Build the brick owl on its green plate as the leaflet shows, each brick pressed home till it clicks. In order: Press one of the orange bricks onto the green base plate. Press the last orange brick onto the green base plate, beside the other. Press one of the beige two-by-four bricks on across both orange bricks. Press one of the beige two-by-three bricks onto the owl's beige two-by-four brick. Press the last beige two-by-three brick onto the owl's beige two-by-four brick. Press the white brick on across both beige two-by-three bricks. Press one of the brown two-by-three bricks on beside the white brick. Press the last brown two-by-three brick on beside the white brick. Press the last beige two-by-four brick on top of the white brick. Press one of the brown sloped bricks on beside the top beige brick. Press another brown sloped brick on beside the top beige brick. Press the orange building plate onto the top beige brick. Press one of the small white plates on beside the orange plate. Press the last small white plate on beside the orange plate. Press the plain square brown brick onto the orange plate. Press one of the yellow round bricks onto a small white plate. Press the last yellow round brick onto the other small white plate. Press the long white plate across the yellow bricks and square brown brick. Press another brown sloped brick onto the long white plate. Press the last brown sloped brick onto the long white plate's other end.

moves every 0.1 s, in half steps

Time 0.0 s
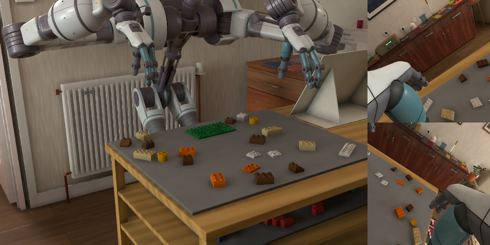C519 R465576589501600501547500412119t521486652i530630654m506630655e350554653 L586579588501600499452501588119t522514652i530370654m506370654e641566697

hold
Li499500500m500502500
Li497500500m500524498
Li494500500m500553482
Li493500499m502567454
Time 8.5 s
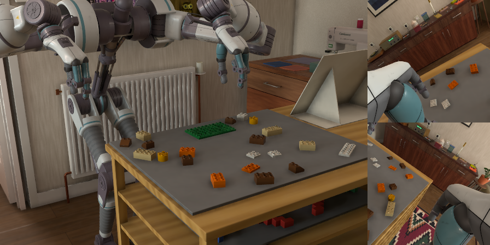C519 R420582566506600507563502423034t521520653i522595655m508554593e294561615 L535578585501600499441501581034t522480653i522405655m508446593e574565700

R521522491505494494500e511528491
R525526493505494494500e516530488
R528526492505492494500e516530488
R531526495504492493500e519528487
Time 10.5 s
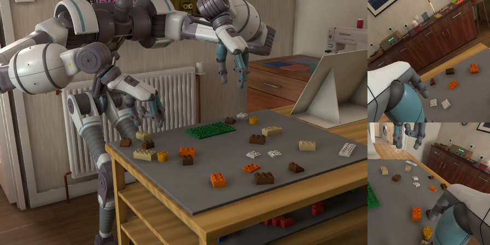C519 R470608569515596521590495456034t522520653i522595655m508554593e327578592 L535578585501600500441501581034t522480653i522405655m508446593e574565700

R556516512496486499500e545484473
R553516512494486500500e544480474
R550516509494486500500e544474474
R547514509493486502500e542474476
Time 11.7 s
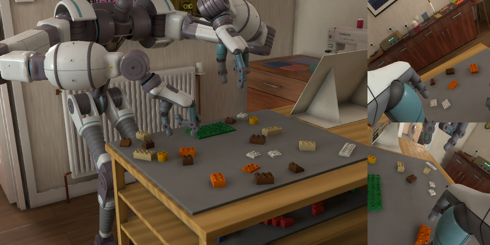C519 R495617572505599509598497482034t522520653i522595655m508554593e352561579 L535578585501600499441501581034t522480653i522405655m508446593e574565700

R517506496492494503500e523470491
R514506493492494503500e522474493
R512504492493494502500e518474494
R511506494495496503500e518474494
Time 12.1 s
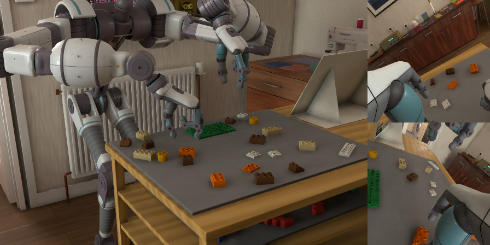C519 R498618570503600505599498486034t522520653i522595655m508554593e356555577 L535578585501600499441501581034t522480653i522405655m508446593e574565700

R508504494495496503500e514480496
R505504494495496503500e514484496
R504502495496498502500e507484498
R503502497496498502500e507488498
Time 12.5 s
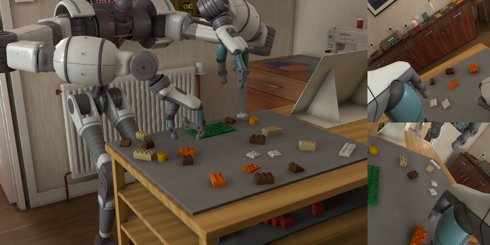C519 R499619569500600501599500489034t522520653i522595655m508554593e359552576 L535578585501600499441501581034t522480653i522405655m508446593e574565700

R503498497e503490500
R501502498e503496500
hold
R500502500
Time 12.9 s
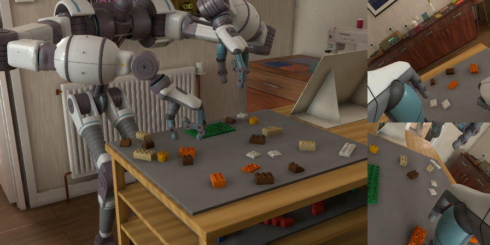C519 R499619568500600500599500489034t522520653i522595655m508554593e360550576 L535578585501600499441501581034t522480653i522405655m508446593e574565700

hold
hold
R499510502
R499520502500502500500
R499530502
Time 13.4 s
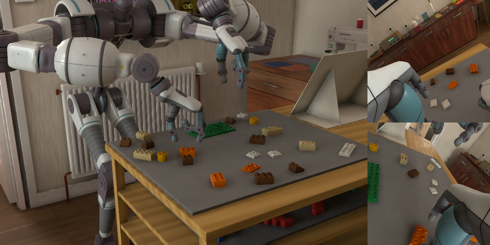C519 R499621569500600500599500489034t522520653i522595655m508554593e360551576 L535578585501600499441501581034t522480653i522405655m508446593e574565700

R499532502
R499532502
R500526500
R500520500
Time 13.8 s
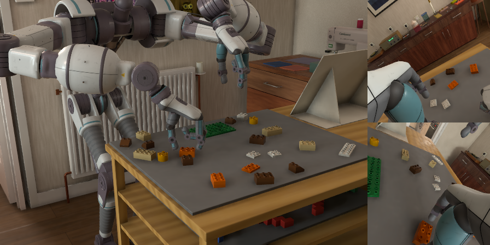C519 R499628569500600500599500489034t522520653i522595655m508554593e360554576 L535578585501600499441501581034t522480653i522405655m508446593e574565700

R500516500
hold
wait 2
R500500500
Rt500501500i500498500 L502500501t500498500i500501500
